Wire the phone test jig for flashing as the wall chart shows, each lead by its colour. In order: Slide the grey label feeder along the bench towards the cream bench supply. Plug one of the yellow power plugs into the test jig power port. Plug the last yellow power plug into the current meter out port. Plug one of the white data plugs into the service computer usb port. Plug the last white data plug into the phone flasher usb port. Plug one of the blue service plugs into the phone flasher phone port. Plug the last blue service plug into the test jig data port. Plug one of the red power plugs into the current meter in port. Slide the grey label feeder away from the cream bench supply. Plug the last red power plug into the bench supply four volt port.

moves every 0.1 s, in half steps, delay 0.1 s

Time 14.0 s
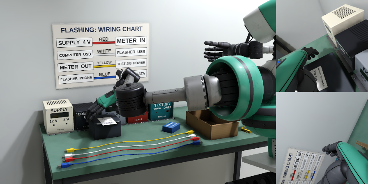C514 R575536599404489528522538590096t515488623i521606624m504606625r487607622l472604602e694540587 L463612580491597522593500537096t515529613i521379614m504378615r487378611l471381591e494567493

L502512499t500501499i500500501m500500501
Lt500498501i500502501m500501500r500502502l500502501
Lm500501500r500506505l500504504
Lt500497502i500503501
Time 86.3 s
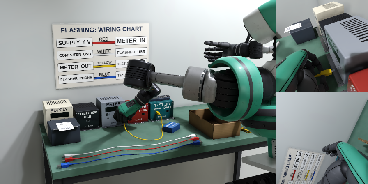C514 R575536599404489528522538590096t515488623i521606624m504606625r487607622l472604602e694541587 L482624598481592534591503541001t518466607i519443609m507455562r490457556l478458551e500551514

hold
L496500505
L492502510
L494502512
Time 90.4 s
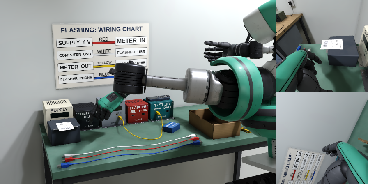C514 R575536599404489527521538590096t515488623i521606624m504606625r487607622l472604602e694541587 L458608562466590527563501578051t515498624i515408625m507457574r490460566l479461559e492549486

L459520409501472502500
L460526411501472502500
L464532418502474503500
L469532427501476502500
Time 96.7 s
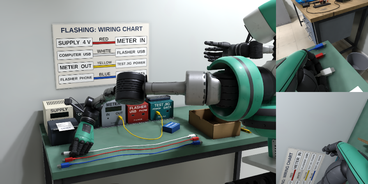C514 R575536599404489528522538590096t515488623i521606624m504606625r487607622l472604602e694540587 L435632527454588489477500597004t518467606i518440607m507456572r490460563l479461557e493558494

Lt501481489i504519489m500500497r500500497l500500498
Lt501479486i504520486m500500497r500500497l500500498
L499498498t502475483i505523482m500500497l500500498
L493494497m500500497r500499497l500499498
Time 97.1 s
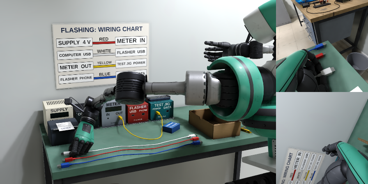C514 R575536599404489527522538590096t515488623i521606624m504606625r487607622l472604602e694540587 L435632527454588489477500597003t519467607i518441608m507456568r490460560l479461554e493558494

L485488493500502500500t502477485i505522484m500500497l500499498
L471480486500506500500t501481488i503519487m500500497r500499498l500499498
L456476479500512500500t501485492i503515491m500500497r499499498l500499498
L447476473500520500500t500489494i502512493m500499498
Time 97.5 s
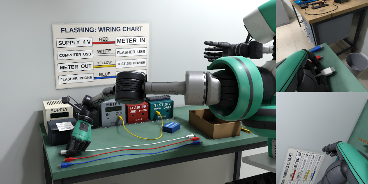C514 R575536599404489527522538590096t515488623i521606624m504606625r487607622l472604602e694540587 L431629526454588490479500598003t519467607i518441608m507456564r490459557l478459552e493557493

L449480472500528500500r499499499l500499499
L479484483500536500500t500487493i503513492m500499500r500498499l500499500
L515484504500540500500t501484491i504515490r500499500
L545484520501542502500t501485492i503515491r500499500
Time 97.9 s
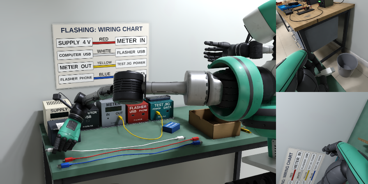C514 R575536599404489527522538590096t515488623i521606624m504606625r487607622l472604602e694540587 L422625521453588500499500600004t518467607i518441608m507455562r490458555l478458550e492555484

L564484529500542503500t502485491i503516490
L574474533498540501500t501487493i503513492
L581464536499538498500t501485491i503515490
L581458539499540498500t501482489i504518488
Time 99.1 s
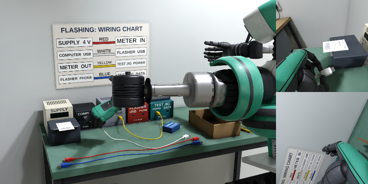C514 R575536599404489528522538590096t515488623i521606624m504606625r487607622l472604602e694540587 L456612556471588536581503559004t518467607i518441609m507454562r490456555l478458550e492553471

L465536590501536502500t502480487i505520486m500501501r500500501l501500501
L463538584501528502500t502478486i505522484
L467534574501518502500t503476484i506523482r500501501
L475524554
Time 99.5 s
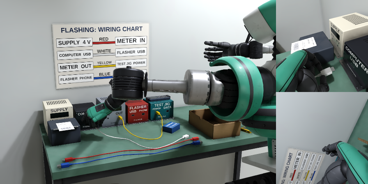C514 R575536599404489528522538590096t515488623i521606624m504606625r487607622l472604602e694540587 L450620576481589542593503536004t519467607i518441608m507455562r490456556l478458550e492552484

L484514533t502476484
L493506515
Lt501477485i505522484
Lt501481488i504519487m500499499r500499499l500500499
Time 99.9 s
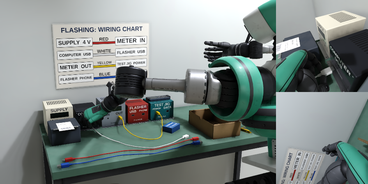C514 R575536599404489528522538590096t515488623i521606624m504606625r487607622l472604602e694540587 L446624584482588543595503532004t519467607i518441608m507455562r490457556l478458551e493553493

Lt500485491i503515490m500499498r500499498
Lt500489494i503512493m500499499
L498500501i502512492r499500500
L496498508m500500501l500500501
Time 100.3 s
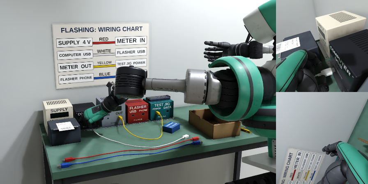C514 R575536599404489527522538590096t515488623i521606624m504606625r487607622l472604602e694540587 L446624584482588544594503533004t518467606i521441609m507454561r490456555l478458550e493553493

L495498513
L495498513
L495498511
L499496508
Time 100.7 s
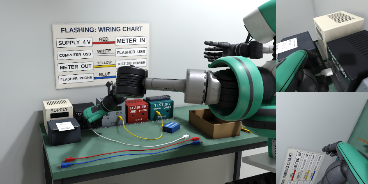C514 R575536599404489528522538590096t515488623i521606624m504606625r487607622l472604602e694540587 L445624586482588544594503533004t518467606i522441608m507454562r489456555l477458551e494553495

L499494508t502488494i499513492m500501501
L499496508t503485492i500516490
Lt504483490i501518488
Lt505480488i504520486
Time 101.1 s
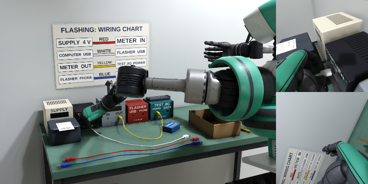C514 R575536599404489527522538590096t515488623i521606624m504606625r487607622l472604602e694540587 L445623587482588544594503533004t516467606i518440608m507455562r489456555l477458551e494553496

Lt505478487i505522484
Lt505476485i505524482
hold
L501502504
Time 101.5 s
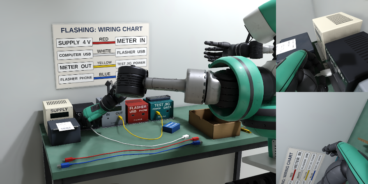C514 R575536599404489527522538590096t515488623i521606624m504606625r487607622l472604602e694540587 L445623587482588544594503533004t516466606i518440609m507455563r489456555l477458551e494553497

L500502503
L502502496
L508500490
L506500488i505523482
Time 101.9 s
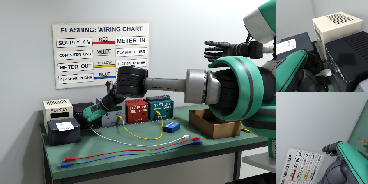C514 R575536599404489528522538590096t515488623i521606624m504606625r487607622l472604602e694540587 L445623587482588544594503533004t517467606i519441609m507455563r489456555l477458551e494553496

L503498493t503480488i504520486m500499499
Lt502484491i503516490m500499498r500500499l500500499
Lt501489494i502512493
Lm499500500l501500500
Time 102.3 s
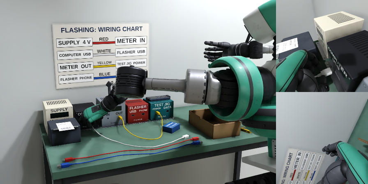C514 R575536599404489528522538590096t515488623i521606624m504606625r487607622l472604602e694540587 L446623586482588544594503533004t519467607i518441608m507454562r489456555l477458550e493553494

Lm500500501
hold
hold
L496500501m500501501r500500501
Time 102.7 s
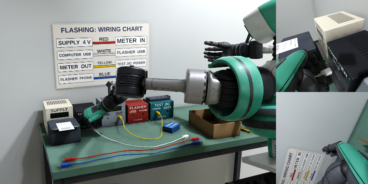C514 R575536599404489528522538590096t515488623i521606624m504606625r487607622l472604602e694540587 L446623586482588544594503533004t519467607i518441608m507454562r489456555l478458550e493553494

L494500502
L495500506
L496500508
L499498508
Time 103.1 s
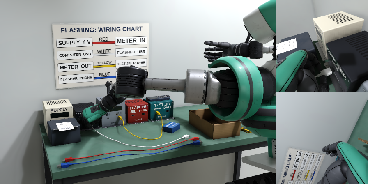C514 R575536599404489528522538590096t515488623i521606624m504606625r487607622l472604602e694540587 L444624587482588544594503533004t519467607i518441608m507455563r490456556l478458550e493553495

L499496508t501487493i503513492
L499496508t502484492i503515490
Lt503482490i504517488
Lt503480489i502520486
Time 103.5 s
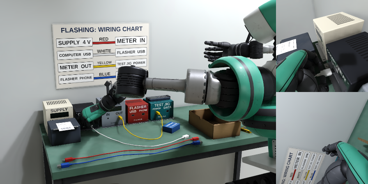C514 R575536599404489527521538590096t515488623i521606624m504606625r487607622l472604602e694540587 L444623587481588543594504533004t518467606i521441608m507455563r490456556l478458550e494553496

Lt504478486i503521484
Lt505475484i506523482
Lt504475484
hold
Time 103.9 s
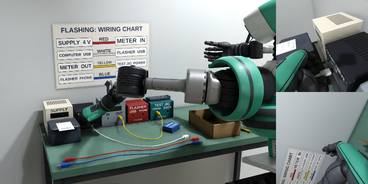C514 R575536599404489527522538590096t515488623i521606624m504606625r487607622l472604602e694540587 L444623587482588544594504533004t518467607i518441608m507455563r490456556l478458550e494553496

hold
L499500508
L498500511
hold
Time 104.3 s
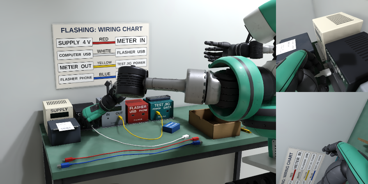C514 R575536599404489527522538590096t515488623i521606624m504606625r487607622l472604602e694540587 L444623587482588543594504533004t518467607i518441608m507455563r490456556l478458550e494553497

hold
hold
hold
L500502507
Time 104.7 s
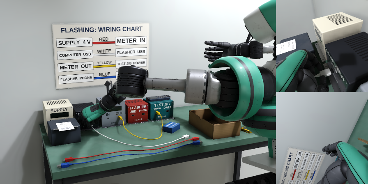C514 R575536599404489527522538590096t515488623i521606624m504606625r487607622l472604602e694540587 L444623587481588543594504533004t518467607i518441608m507455563r490456556l478458550e494553497

L501502502
L505502494
L508498487
Lt503477485i505522484
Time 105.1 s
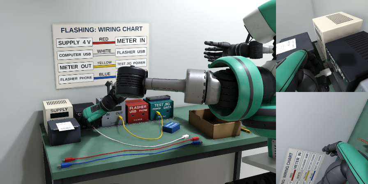C514 R575536599404489528522538590096t515488623i521606624m504606625r487607622l472604602e694540587 L445623587482588544594503533004t519467607i518441608m507455563r490456556l478458550e494553496

Lt502481488i504518488m500499499r500500499
Lt502485491i503514491m500499498r500499498l500500499
Lt501488494i502511493r500500499
Lm500501500
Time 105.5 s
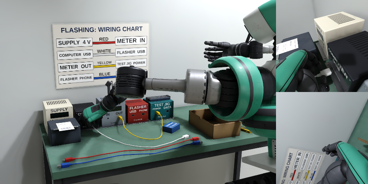C514 R575536599404489528522538590096t515488623i521606624m504606625r487607622l472604602e694540587 L445623586482588544594503533004t519467607i518441608m507454561r490456555l478458550e493553494

L500500500507502503500r500500501l501500501e499496491
L500502500516506506500
L500504500520506508500
L500504500518504509500
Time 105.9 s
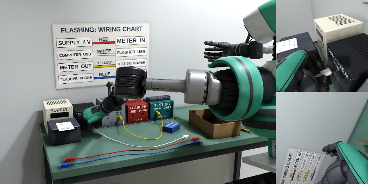C514 R575536599404489527522538590096t515488623i521606624m504606625r487607622l472604602e694541587 L445623586480584551595504531004t519467607i518441608m507455562r490456555l478458550e493553492

L498502504511502505500
L496500508504502502500
L498496511
L499496508
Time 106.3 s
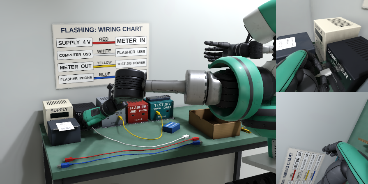C514 R575536599404489528522538590096t515488623i521606624m504606625r487607622l472604602e694541587 L444624587479580556596505529004t519467607i518441608m507455562r490456556l478458550e493554491

Lt501486492i503514491m500500501r500501500
Lt502483491i504516490
Lt502481489i504518488
Lt502478487i504520486
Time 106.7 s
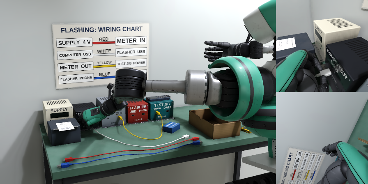C514 R575536599404489527522538590096t515488623i521606624m504606625r487607622l472604602e694541587 L444623588478580557595505529004t519467606i518441608m507455562r490457556l478458551e493554491

Lt503476485i505522484
Lt503475484i505523483
hold
L501500504t503476484
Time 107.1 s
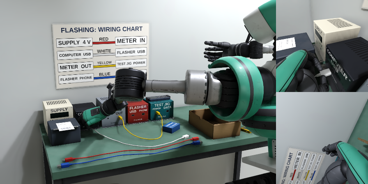C514 R575536599404489527522538590096t515488623i521606624m504606625r487607622l472604602e694541587 L444623588478580557595505529003t518467606i519441608m507455563r490457556l478458551e493554491

L502500499
L505498494
L506496491t503477485i505522484
Lt502481489i504519488m500499499r500499499
Lt501485492i503515491m500499498r500499498l500500499
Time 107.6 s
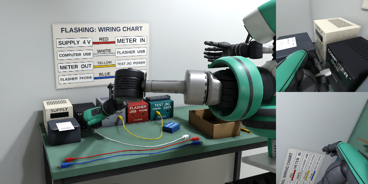C514 R575536599404489528522538590096t515488623i521606624m504606625r487607622l472604602e694541587 L445623587479580557596505529003t519466606i519441608m507455563r490457556l478458551e492554490

Lt501489494i503512493r500499499
Lm499500500
L499500498503500500500i502512493m500500501r500500501l500500501
L498502501509498503500
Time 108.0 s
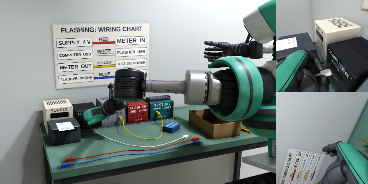C514 R575536599404489528522538590096t515488623i521606624m504606625r487607622l472604602e694541587 L445623587479580557596505529004t519466606i521441608m506454561r490456555l478458550e492554489

L497504502511498505500
L497502507
L499498508503500500500
L499496508
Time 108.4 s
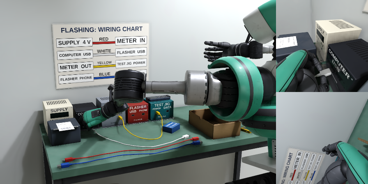C514 R575536599404489528522538590096t515488623i521606624m504606625r487607622l472604602e694541587 L444623587476576561595506530004t519467607i518441608m507454562r490456556l477458551e492555489

L499494508t501487493i503513492m500501501l501500500
Lt501484492i503515491r500501500
Lt502482490i503517489
Lt502479488i502520487
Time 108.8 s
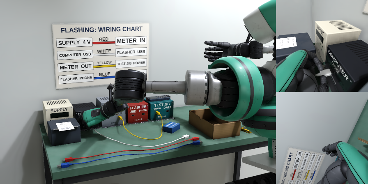C514 R575536599404489527522538590096t515488623i521606624m504606625r487607622l472604602e694541587 L444623588476575561595505531004t518467606i521441608m507455563r490456556l478458551e492555490

Lt503477486i503522484
Lt504475484i505524482
hold
hold
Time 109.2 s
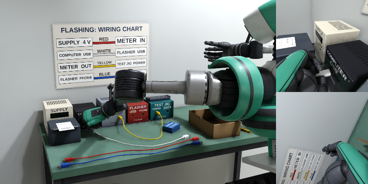C514 R575536599404489528522538590096t515488623i521606624m504606625r487607622l472604602e694541587 L444623588476575561595505530004t517467606i518440609m507455563r490457556l478458551e492555490

L502500510500490500500
L504498517500480500500
L502496520500478500500
L503496525500484500500
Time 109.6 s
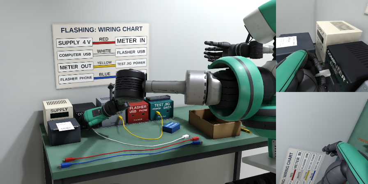C514 R575536599404489527522538590096t515488623i521606624m504606625r487607622l472604602e694541587 L444623589472575559593505538004t516467606i518440609m507455563r490457556l478458551e493555493

L502498523500490500500
hold
hold
hold
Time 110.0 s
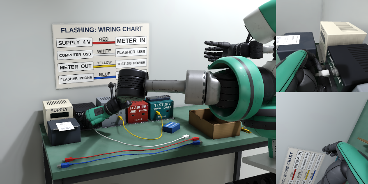C514 R575536598404489527522538590096t515488623i521606624m504606625r487607622l472604602e694541587 L444623590466576556589505546003t515466606i518440609m507455563r490457556l478458551e494556498

L500496517
L501494519500500500500
hold
hold
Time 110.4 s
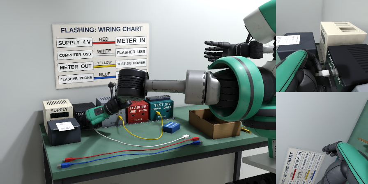C514 R575536598404489527522538590096t515488623i521606624m504606625r487607622l472604602e694541587 L444622590466576555588505547003t514466606i518440609m507455563r490457556l478458551e494556499

L499496520504502492500
L498496521507502485500
L498500518505502489500
L501498519
